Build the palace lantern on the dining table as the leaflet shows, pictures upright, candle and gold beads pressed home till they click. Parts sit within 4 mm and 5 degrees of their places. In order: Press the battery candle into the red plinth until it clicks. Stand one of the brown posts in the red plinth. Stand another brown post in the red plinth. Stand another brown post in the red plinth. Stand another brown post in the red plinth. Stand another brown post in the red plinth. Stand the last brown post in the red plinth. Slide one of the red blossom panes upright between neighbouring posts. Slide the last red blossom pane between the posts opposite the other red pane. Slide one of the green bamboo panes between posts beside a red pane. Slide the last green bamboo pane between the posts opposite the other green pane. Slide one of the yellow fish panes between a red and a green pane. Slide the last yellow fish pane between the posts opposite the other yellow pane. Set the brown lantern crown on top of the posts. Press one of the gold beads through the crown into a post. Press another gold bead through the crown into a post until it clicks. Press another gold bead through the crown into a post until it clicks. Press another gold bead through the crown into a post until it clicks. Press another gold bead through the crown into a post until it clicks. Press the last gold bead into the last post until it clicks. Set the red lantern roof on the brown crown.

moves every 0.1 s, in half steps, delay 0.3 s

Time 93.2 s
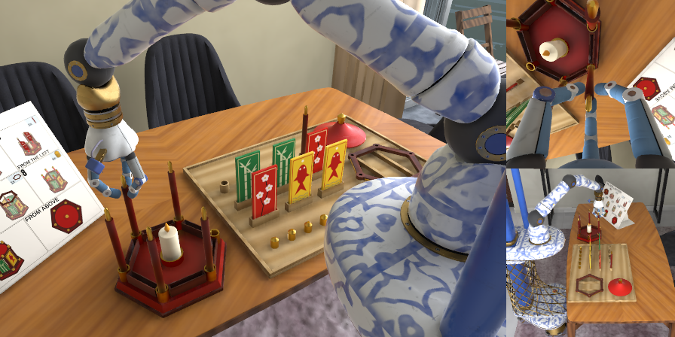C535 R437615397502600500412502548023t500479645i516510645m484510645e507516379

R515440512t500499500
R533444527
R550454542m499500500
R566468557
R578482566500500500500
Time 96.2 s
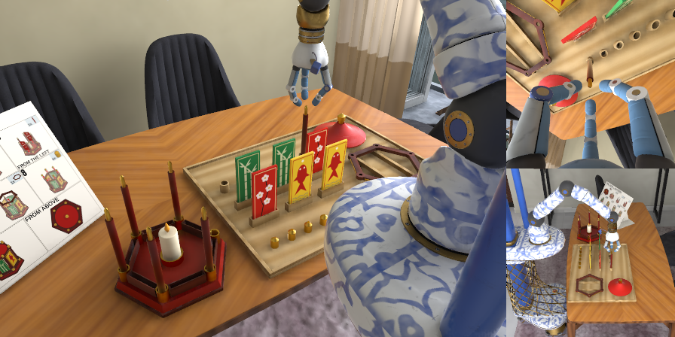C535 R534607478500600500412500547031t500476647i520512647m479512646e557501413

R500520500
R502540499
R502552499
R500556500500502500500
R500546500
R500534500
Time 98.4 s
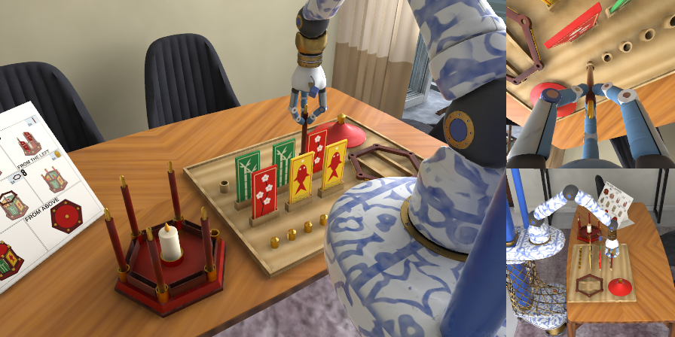C535 R534621478500600500412500548008t500489645i510506646m489506645e555508418

R499468498
R499456498
R499436496
R498420494
R490412484
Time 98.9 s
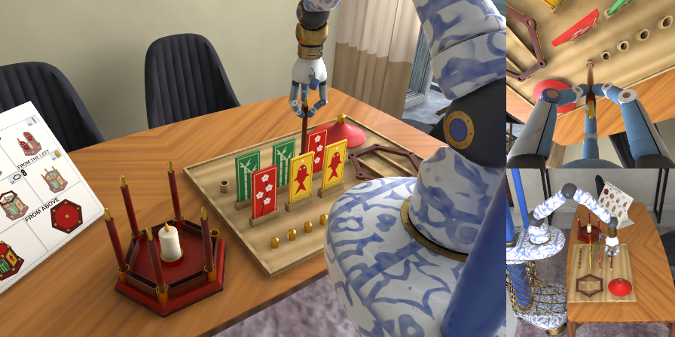C535 R534615478500600500412500548008t500489645i510506645m489506645e556505416

R483414474
R474420460
R465430449
R457446437
R450460430
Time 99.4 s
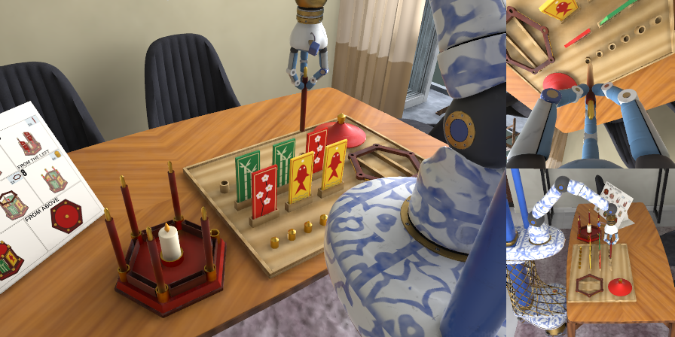C535 R530590473500600501412499548008t500489645i510506645m489506645e558493404

R446472423
R445482420
R444492418
R441498417
R441500415
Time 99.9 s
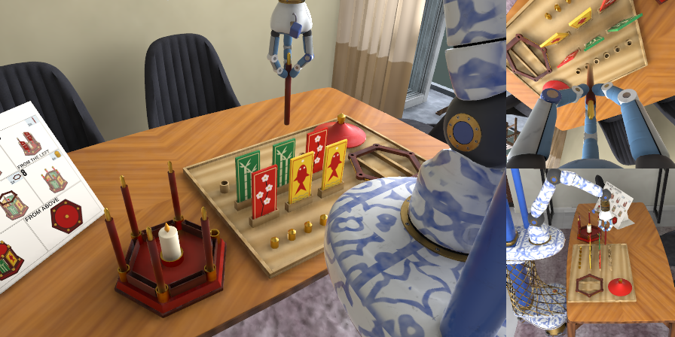C535 R516580454500600501412500548008t500489645i510506645m489506645e557485389

R443502414
R443504414
R443506414
R443512414
R445518415
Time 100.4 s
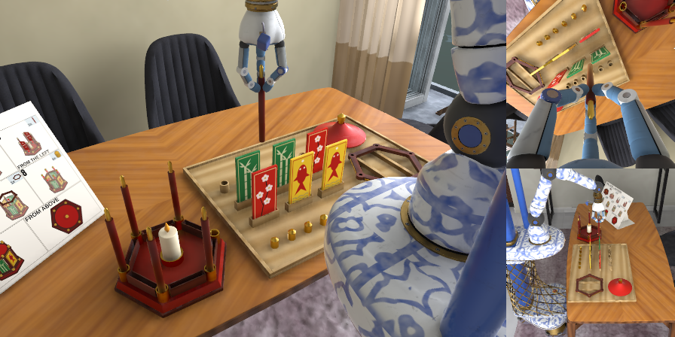C535 R502579433500600501412500548008t500489645i510506645m489506645e555483381

R450526422
R454534429
R459546436496500501500
R461556442
R469568454t500516491i479488485
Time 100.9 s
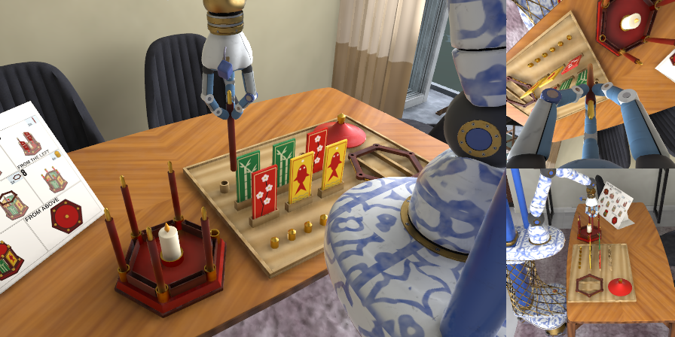C535 R486584409501600501412500548008t500489645i510506645m489506645e549483375

R477574465
R486572479
R494566489
R499552496
R499536498
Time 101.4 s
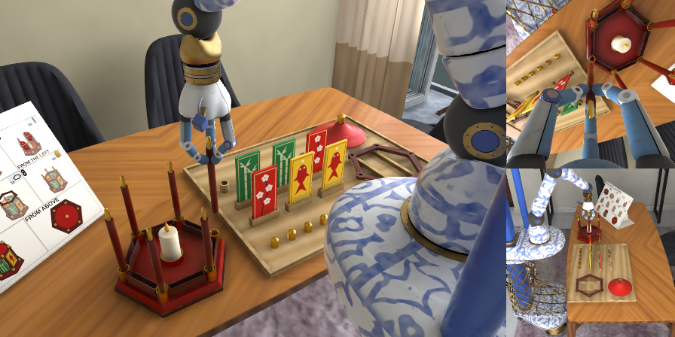C535 R479600398501600500412501548008t500489645i510506645m489506645e540487377

R500518500
Rm522488484
hold
R500502500
hold
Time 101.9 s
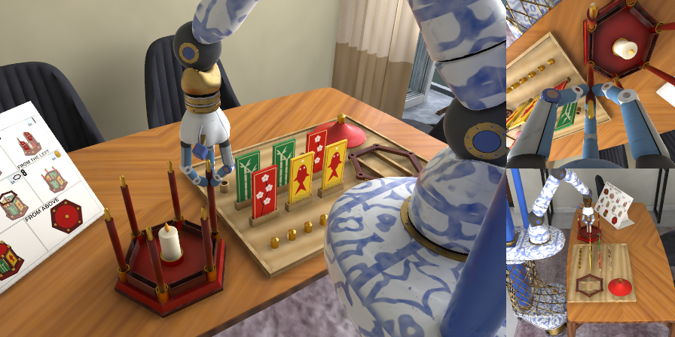C535 R478610397500600500412500548008t500489645i510506645m489506645e534491380

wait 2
R501504497502500499500
R500506494504500501500
R497508492504500501500
R499510496
R500512500
R502514499
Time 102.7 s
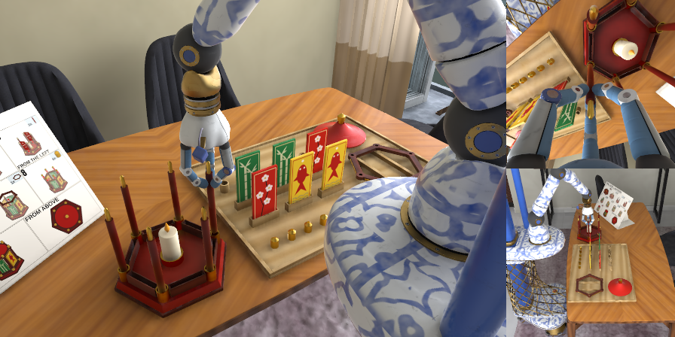C535 R478610396500600502412499548008t500489645i510506645m489506645e534491379

R500514500
R500514500
R500514500
R500512500
R500512500
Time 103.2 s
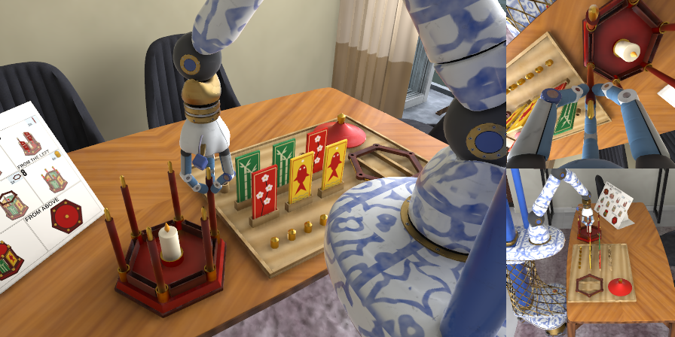C535 R478614396500600502412499548008t500489645i510506645m489506645e532492380

R500514500
R500514500
R500512500
R500512500
hold
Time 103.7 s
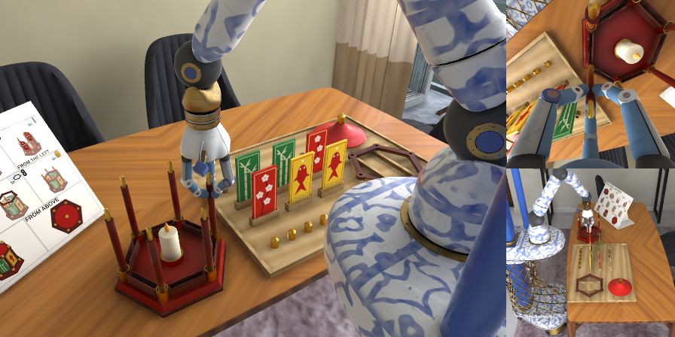C535 R478617396500600502412499548008t500489645i510506645m489506645e530493380

R500502500
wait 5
Rt499513493i483491489m518491489
R501500502t500504498i494497497m506497497
Rt500499500i501500500m499500500
R500500500t500499500i501500500m499500500
R501498497t500498500i501501500m499501500
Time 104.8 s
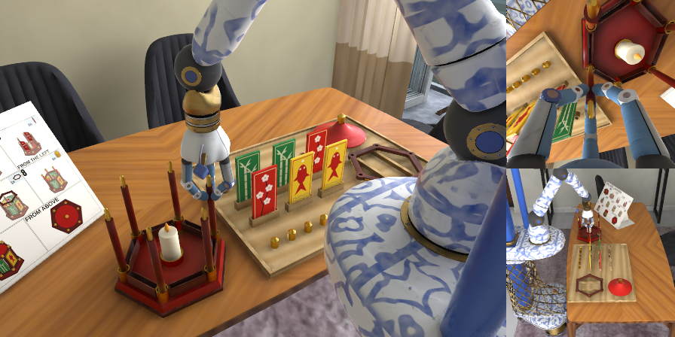C535 R478617396500600502412499548008t500488645i510506646m489506645e529494380

R502494499i501501499m499501499
R500488500t500494500i505503500m496503500
R500480500i506503500m495503500
R500470500t500495501m496502501
R502460499i503501501
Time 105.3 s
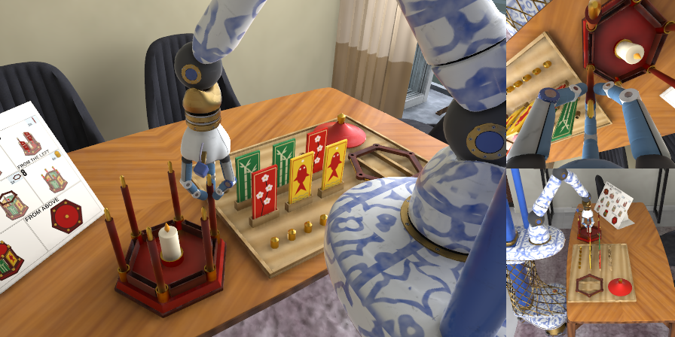C535 R478616396500600502412499548014t500485646i512507646m487508646e530493380

R503448503
R508442506500504500500t500499500
R520452516500510500500
R533470527500516500500
R545492537497524499500
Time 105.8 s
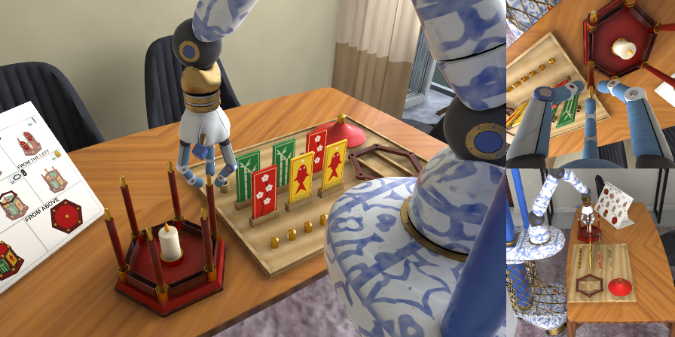C535 R479605397500600502412499548026t500479647i518510647m482510646e538488377

R551508544497530499500
R554520545498532501500
R554526545500532500500
R554532545500532500500
R553536543500532500500
